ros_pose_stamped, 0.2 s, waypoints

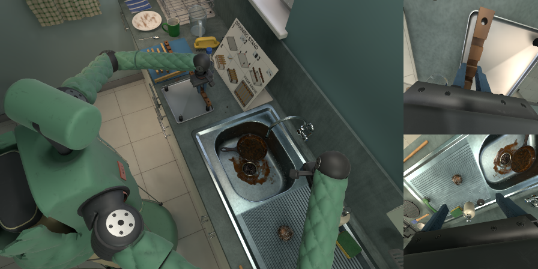R 682 -411 1220, 0 0 -100, 36 93 0, 110. L 694 334 946, 0 0 -100, -100 10 0, 21. Base. Camera 215 -485 2140, 25 42 -87, 86 -50 0
right_pose: {position: {x: 0.6820, y: -0.4111, z: 1.2203}, orientation: {x: -0.183, y: -0.983, z: -0.001, w: 0.001}}
right_gripper: {position: 0.1100}
left_pose: {position: {x: 0.6940, y: 0.3337, z: 0.9461}, orientation: {x: -0.672, y: 0.740, z: 0.000, w: 0.003}}
left_gripper: {position: 0.0214}
base: {forward: 0.0000, left: 0.0000, turn_left: 0.000}

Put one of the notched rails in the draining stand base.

right_pose: {position: {x: 0.6828, y: -0.4111, z: 1.2201}, orientation: {x: -0.183, y: -0.983, z: 0.000, w: 0.001}}
left_pose: {position: {x: 0.6925, y: 0.3354, z: 0.9379}, orientation: {x: -0.671, y: 0.742, z: 0.000, w: 0.002}}
left_gripper: {position: 0.0000}
